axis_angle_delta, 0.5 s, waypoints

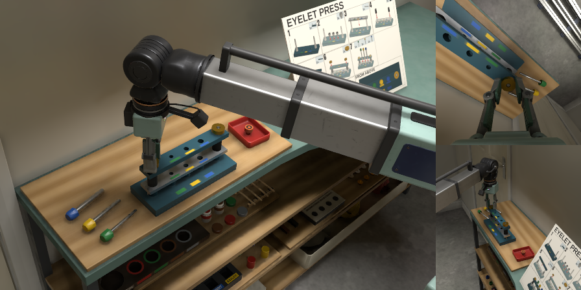R 673 352 133, 0 -1 -100, -67 74 0, 27. Camera 59 795 842, 53 -54 -66, -67 -74 7

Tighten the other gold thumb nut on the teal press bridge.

position: 0.0 0.2 0.0; gripper: 3.8
